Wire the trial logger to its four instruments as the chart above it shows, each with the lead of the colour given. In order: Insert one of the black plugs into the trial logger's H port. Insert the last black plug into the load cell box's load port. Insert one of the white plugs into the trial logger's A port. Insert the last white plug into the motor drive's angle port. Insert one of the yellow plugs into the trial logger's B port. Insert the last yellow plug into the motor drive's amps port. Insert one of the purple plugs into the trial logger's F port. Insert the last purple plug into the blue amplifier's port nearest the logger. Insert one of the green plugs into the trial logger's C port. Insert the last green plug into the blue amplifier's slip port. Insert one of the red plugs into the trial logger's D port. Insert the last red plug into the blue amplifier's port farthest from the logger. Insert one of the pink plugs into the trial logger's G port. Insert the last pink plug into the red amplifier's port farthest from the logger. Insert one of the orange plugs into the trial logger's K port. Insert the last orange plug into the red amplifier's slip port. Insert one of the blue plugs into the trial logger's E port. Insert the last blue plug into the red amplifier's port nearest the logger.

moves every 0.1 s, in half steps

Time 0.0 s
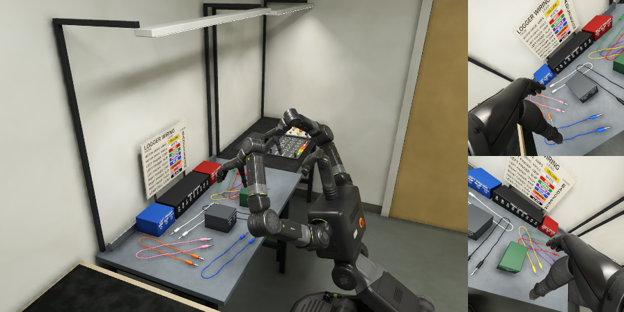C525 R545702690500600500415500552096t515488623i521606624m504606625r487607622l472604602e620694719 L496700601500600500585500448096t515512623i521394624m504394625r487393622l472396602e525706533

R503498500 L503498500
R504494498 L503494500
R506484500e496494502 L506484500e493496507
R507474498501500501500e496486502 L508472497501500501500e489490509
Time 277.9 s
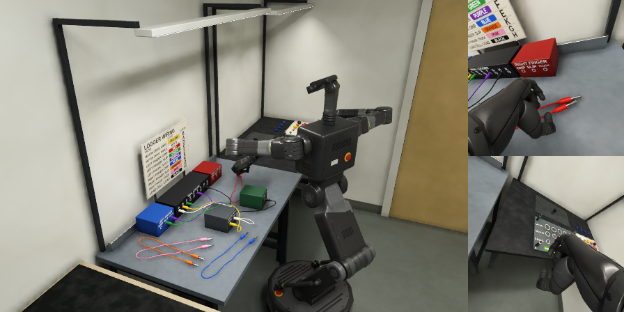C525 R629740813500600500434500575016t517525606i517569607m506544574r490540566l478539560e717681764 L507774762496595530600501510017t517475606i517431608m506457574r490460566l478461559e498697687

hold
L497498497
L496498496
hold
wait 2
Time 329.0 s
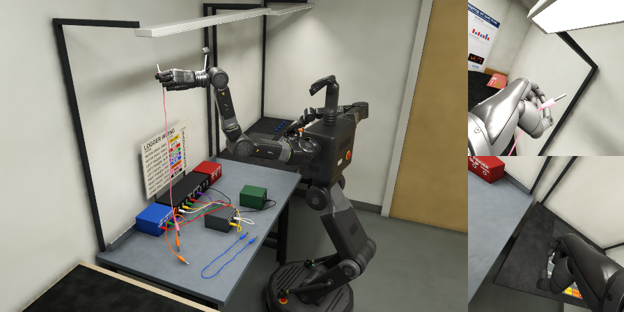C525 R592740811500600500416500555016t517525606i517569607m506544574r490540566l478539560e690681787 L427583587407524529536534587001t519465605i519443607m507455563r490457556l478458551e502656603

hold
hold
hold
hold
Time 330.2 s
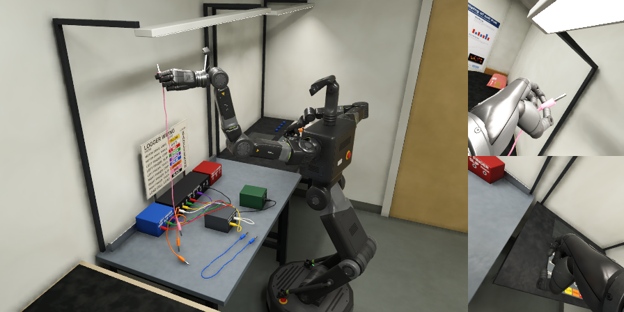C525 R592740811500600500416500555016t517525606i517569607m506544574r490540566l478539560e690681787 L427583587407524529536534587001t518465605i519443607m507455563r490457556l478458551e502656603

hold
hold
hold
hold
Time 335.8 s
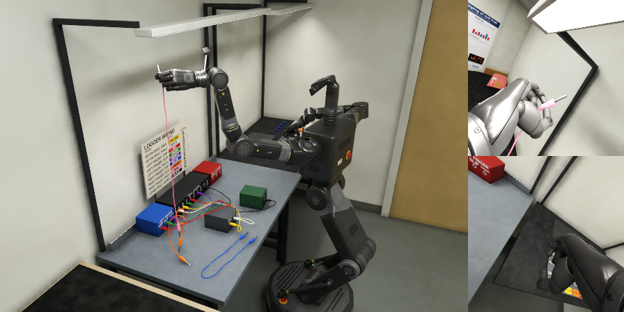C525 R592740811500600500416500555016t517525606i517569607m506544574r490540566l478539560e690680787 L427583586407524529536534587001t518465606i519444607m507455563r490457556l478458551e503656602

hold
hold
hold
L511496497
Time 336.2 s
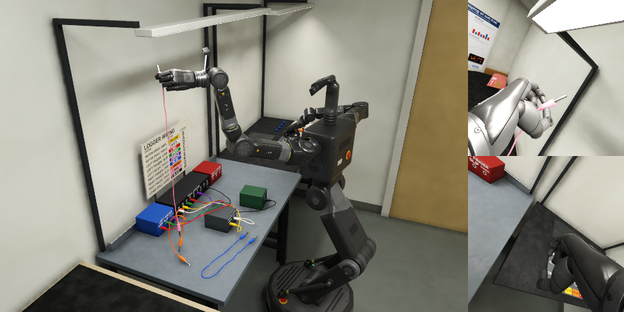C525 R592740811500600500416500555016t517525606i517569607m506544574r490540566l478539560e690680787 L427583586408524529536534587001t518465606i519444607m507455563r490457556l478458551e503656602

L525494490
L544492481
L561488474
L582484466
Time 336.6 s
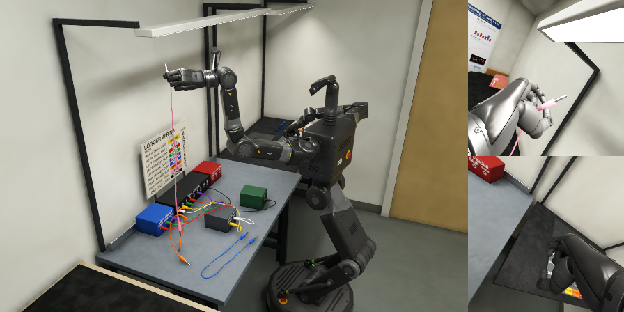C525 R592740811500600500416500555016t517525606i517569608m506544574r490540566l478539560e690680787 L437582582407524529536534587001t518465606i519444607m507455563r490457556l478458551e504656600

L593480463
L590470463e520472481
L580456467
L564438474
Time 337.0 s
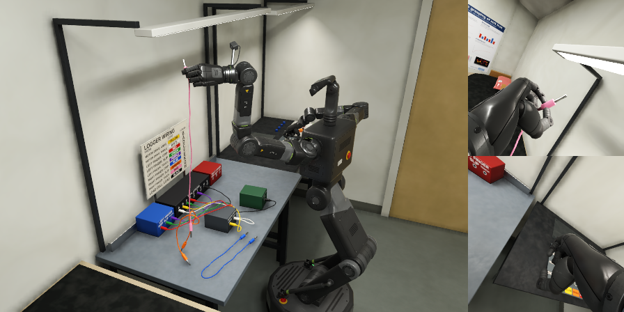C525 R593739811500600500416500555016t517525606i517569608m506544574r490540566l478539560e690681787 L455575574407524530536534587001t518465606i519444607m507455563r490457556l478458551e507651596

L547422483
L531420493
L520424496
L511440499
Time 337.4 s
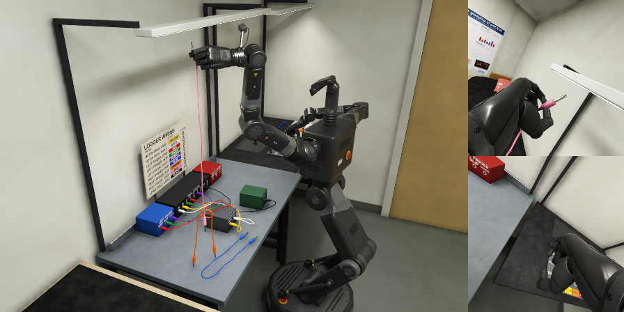C525 R593740811500600500416500555016t517525606i517569607m506544574r490540566l478539560e690681787 L461559572408524530537534586001t518465606i519444607m507455563r490457556l478458551e515634601

L507460498
L501480499500498500500
L497494500
hold
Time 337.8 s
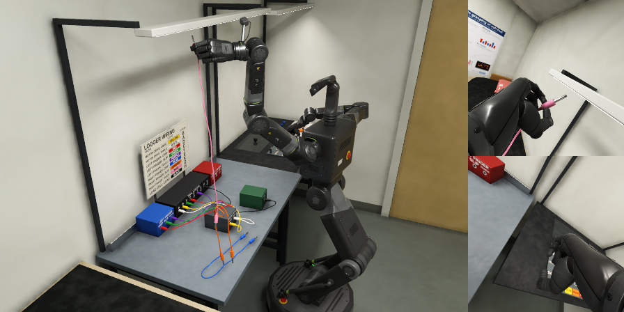C525 R593739811500600500416500555016t517525606i517569607m506544574r490540566l478539560e690681787 L462556572408525529536534587001t518465606i519444607m507455563r490457556l478458551e519628602

hold
hold
hold
hold
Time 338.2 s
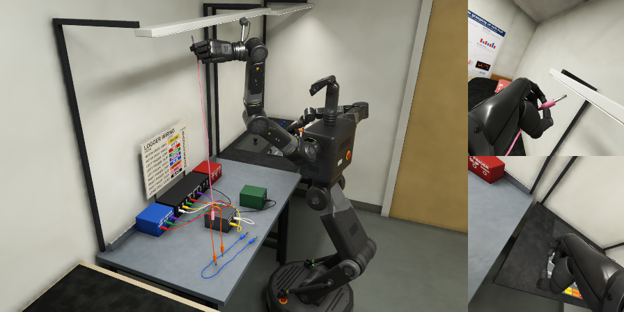C525 R593740811500600500416500555016t517525606i517569607m506544574r490540566l478539560e690681787 L462556572408524529536534587001t518465606i519444607m507455563r490457556l478458551e519628602

L499498504t503479487
hold
hold
hold
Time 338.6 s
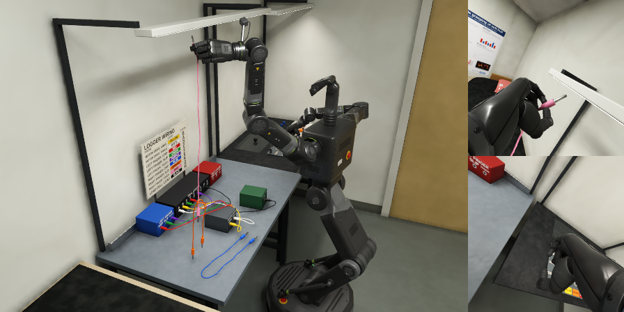C525 R593739811500600500416500555016t517525606i517569607m506544574r490540566l478539560e690681787 L462556572408524529536534587001t518465605i519444607m507455563r490457556l478458551e519628602

hold
hold
hold
hold
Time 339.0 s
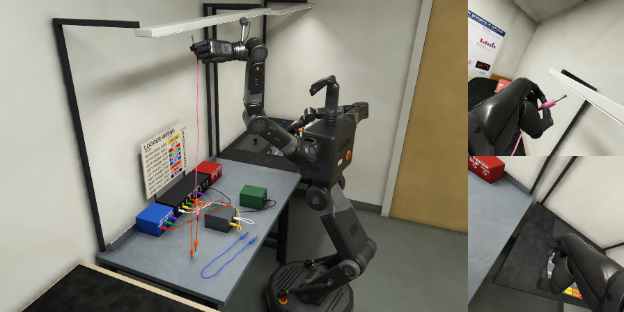C525 R593739811500600500416500555016t517525606i517569607m506544574r490540566l478539560e690681787 L462556572408524529536534587001t518465606i519444607m507455563r490457556l478458551e519628602

hold
hold
hold
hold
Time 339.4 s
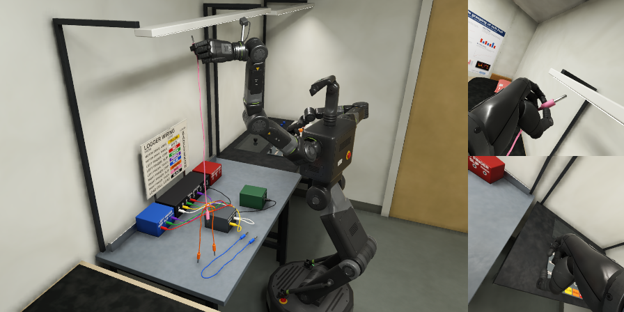C525 R593739811500600500416500555016t517525606i517569607m506544574r490540566l478539560e690681787 L462556572408524529536534587001t518465606i519444607m507455563r490457556l478458551e519628602

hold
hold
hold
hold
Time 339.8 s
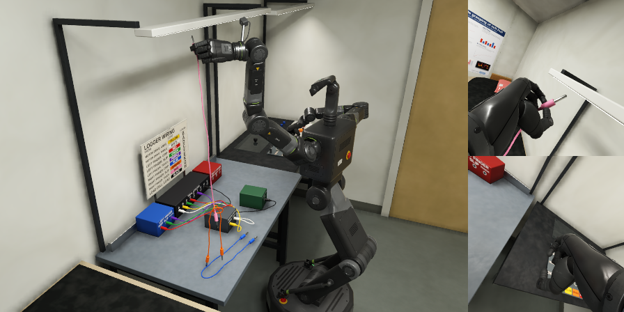C525 R593739811500600500416500555016t517525606i517569607m506544574r490540566l478539560e690681787 L462556572408524529536534587001t518465606i519444607m507455563r490457556l478458551e519628602

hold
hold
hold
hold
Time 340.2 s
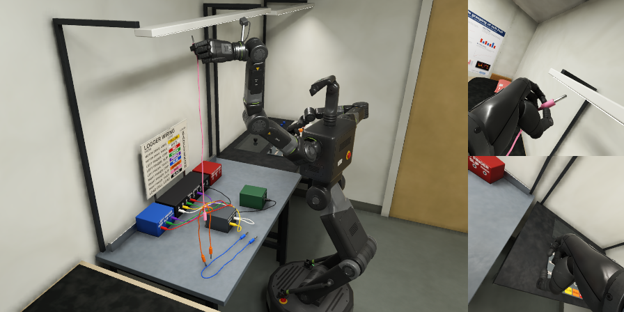C525 R593739811500600500416500555016t517525606i517569607m506544574r490540566l478539560e690681787 L462556572408524529536534587001t518465606i519444607m507455563r490457556l478458551e519628602

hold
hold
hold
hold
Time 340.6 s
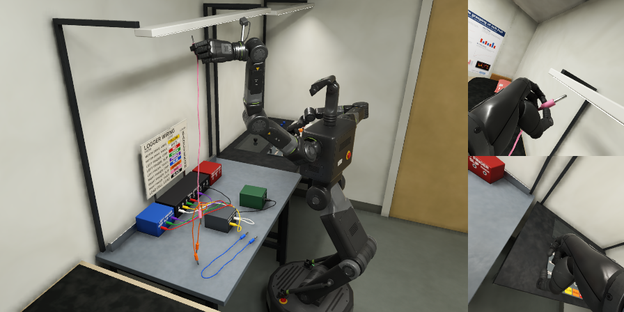C525 R593739811500600500416500555016t517525606i517569607m506544574r490540566l478539560e690681787 L462556572408524529536534587001t518465606i519444607m507455563r490457556l478458551e519628602

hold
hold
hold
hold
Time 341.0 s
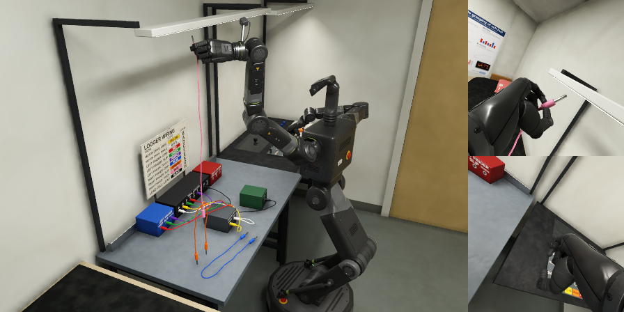C525 R593739811500600500416500555016t517525606i517569607m506544574r490540566l478539560e690681787 L462556572408524529536534587001t518465606i519444607m507455563r490457556l478458551e519628602

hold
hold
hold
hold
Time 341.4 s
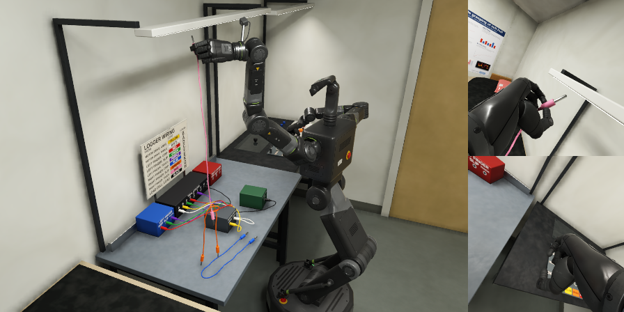C525 R593739811500600500416500555016t517525606i517569607m506544574r490540566l478539560e690681787 L462556572408524529536534587001t518465606i519444607m507455563r490457556l478458551e519628602

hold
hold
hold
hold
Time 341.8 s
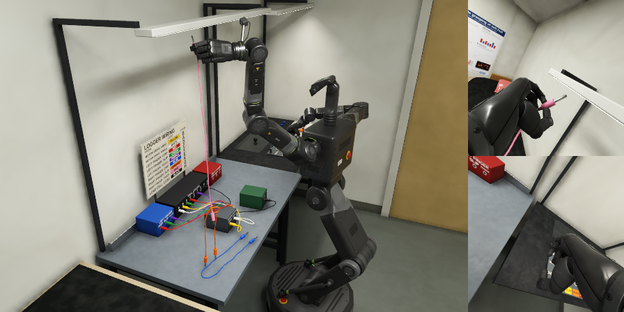C525 R593739811500600500416500555016t517525606i517569607m506544574r490540566l478539560e690681787 L462556572408524529536534587001t518465606i519444607m507455563r490457556l478458551e519628602

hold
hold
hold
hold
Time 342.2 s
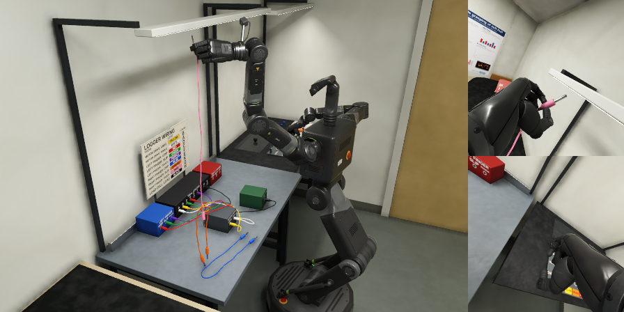C525 R593739811500600500416500555016t517525606i517569607m506544574r490540566l478539560e690681787 L462556572408524529536534587001t518465606i519444607m507455563r490457556l478458551e519628602

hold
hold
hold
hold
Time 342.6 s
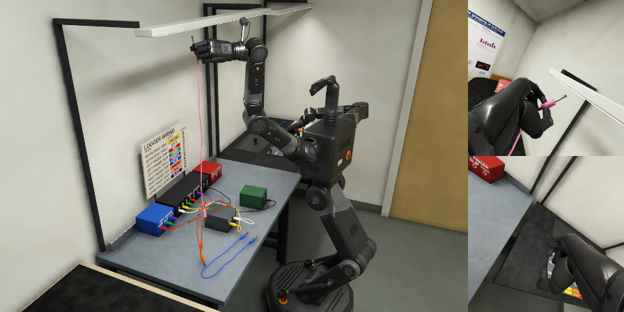C525 R593739811500600500416500555016t517525606i517569607m506544574r490540566l478539560e690681787 L462556572408524529536534587001t518465606i519444607m507455563r490457556l478458551e519628602

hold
L497510503
L496526504
L492550503
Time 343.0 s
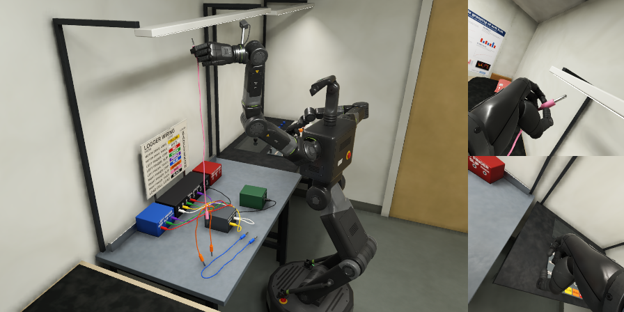C525 R593740811500600500416500555016t517525606i517569607m506544574r490540566l478539560e690681787 L462559572407524529536534587001t518465606i519444607m507455563r490457556l478458551e517631602

L487572502e457580472
L479588505e458598463
L469596507
L455590511
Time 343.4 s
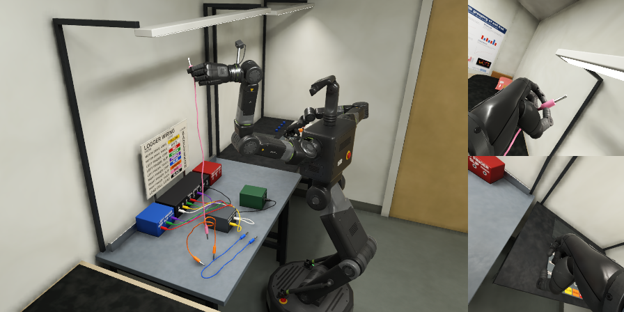C525 R593739811500600500416500555016t517525606i517569607m506544574r490540566l478539560e690681787 L457577573407524529536534587001t518465606i519444607m507455563r490457556l478458551e508650595

L438580515
L422568518
L410562522498500496500
L408562522495498490500
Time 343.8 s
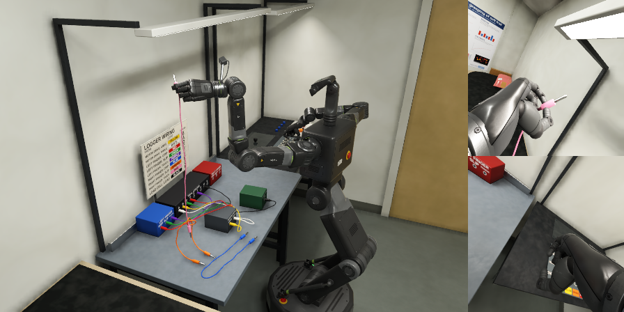C525 R593739811500600500416500555016t517525606i517569607m506544574r490540566l478539560e690681787 L443590576407525529536534587001t518465606i519444607m507455563r490457556l478458551e506665591

L409564520494494486500
L413568519490492481500e496520502
L416572521490490475500
L423574522492490474500
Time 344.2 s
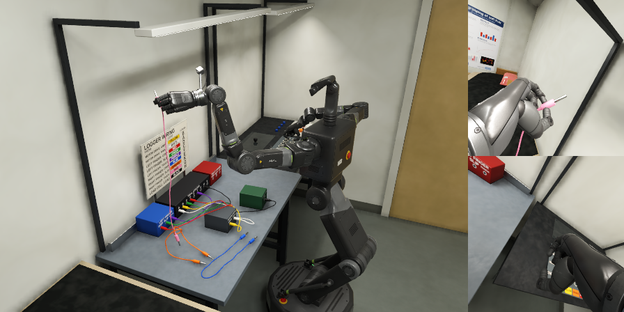C525 R592739811500600500416500555016t517525606i517569607m506544574r490540566l478539560e690681787 L423607580411540521536534587001t518465606i519444607m507455563r490457556l478458551e504670592

L429576528493490472500
L447574538500490467500
L469572550508490464500
L493568564521492462500
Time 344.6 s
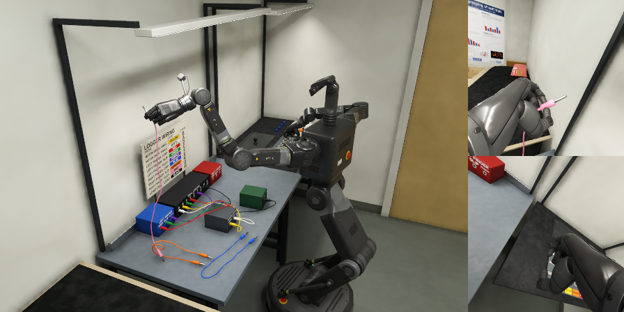C525 R592740811500600500416500555016t517525606i517569607m506544574r490540566l478539560e690681787 L414623588421559517537523590001t518465606i519444607m507455563r490457556l478458551e501669599

L512568576529496459500
L524568584535498456500
L529568585536500454500
L526570585533502457500e490494534
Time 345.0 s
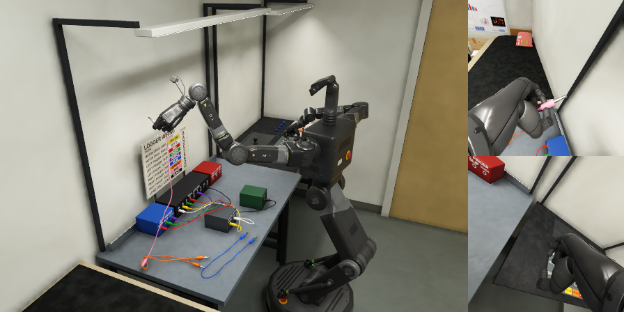C525 R592740811500600500416500555016t517525606i517569607m506544574r490540566l478539560e690681787 L419638605441574533538490592001t518465606i519444607m507455563r490457556l478458551e498668608

L521572584528506463500e493510523
L513580581515508471500e500524494
L505588578503510481500e503540476
Re501500501 L497596572491510492500e503554476
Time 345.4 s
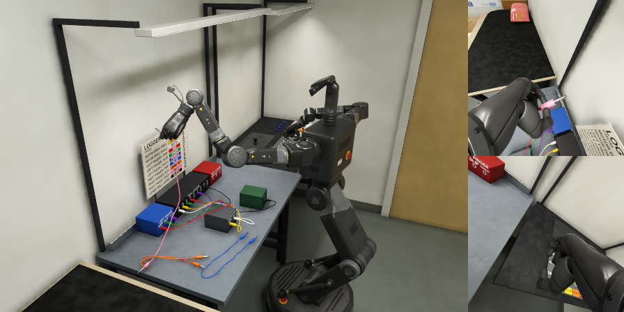C525 R592740811500600500416500555016t517525606i517569607m506544574r490540566l478539560e690681787 L422656622456580541539476589001t518465606i519444607m507455563r490457556l478458551e497673608

L492598571483512498500e502566489
L498602574480512501500e501564493
L507600573485510502500
L521598573490508499500
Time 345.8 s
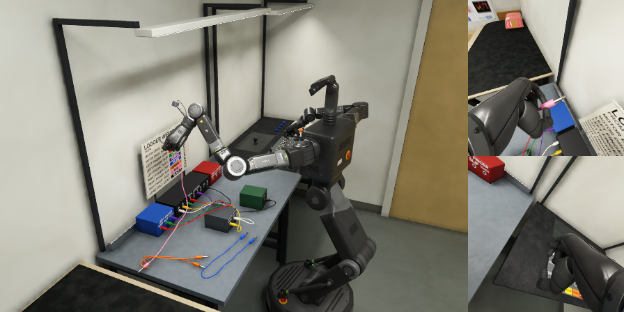C525 R592740811500600500416500555016t517525606i517569607m506544574r490540566l478539560e690681787 L421674634458584535545486588001t518465606i519444607m507455563r490457556l478458551e498686606

L532596572496506496500
L539596570498504496500
L542596570500504494500
L543596571498504493500
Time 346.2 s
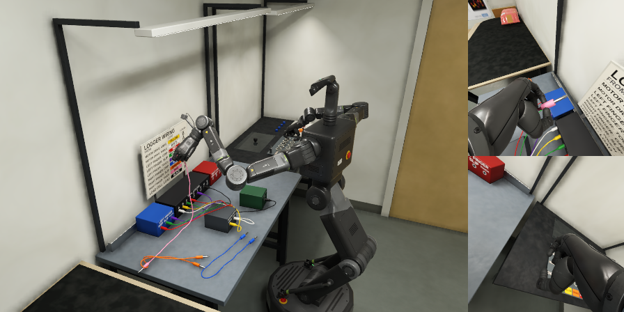C525 R592740811500600500416500555016t517525606i517569607m506544574r490540566l478539560e690681787 L430697651462586534548487587001t518465606i519444607m507455563r490457556l478458551e499698607

L543596571498504493500e508546515
L543598571498504493500e509546517
L542596570501506493500e510548522
L543598571501506493500e511550529
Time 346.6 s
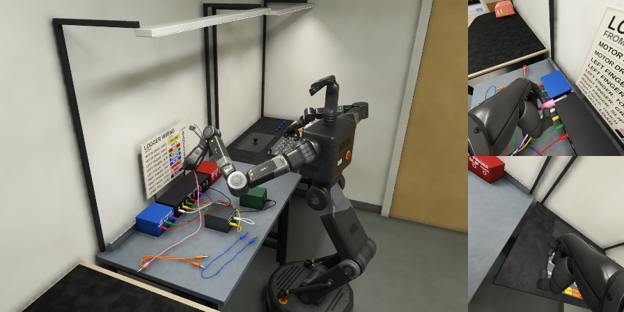C525 R592740811500600500416500555016t517525606i517569607m506544574r490540566l478539560e690681787 L437715664466588534549486586001t518465606i519444607m507455563r490457556l478458551e501708610

L543598571498504493500e512550535
L545596570497502492500e512548540
L547596567495500490500e514546545
L553596564494500489500
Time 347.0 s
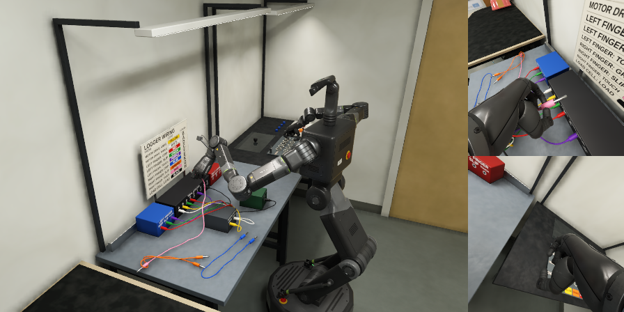C525 R592740811500600500416500555016t517525606i517569607m506544574r490540566l478539560e690681787 L448738680472590532550485585001t518465606i519444607m507455563r490457556l478458551e504718618

L556596561492498488500
L558596558489496485500e517538556
L560596556488494484500e513526557
L557592557488494484500e513520557
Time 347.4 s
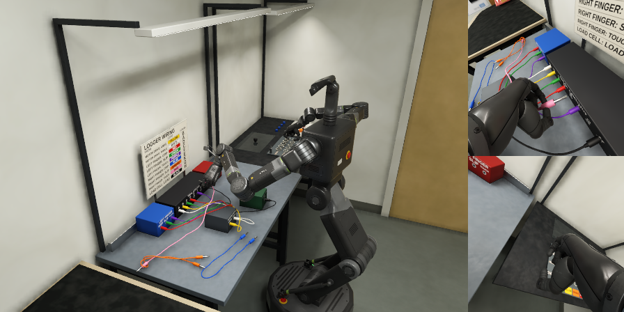C525 R593740811500600500416500555016t517525606i517569607m506544574r490540566l478539560e690681787 L460758692481595525546487588001t518465606i519444607m507455563r490457556l478458551e507726630

L552590555489494485500e517522561
L539582549492496488500
L523568540494496489500
L504548528
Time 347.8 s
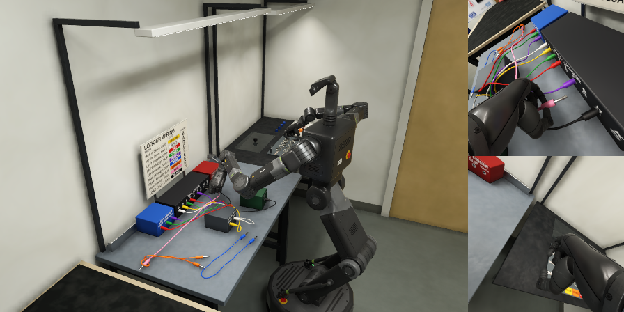C525 R593740812500600500416500555016t517525606i517569607m506544574r490540566l478539560e690681787 L467773701488597519542488590001t517465606i519444607m507455563r490457556l478458551e511730642

L491532519498498496500
L486520509
L488510505
L493502502
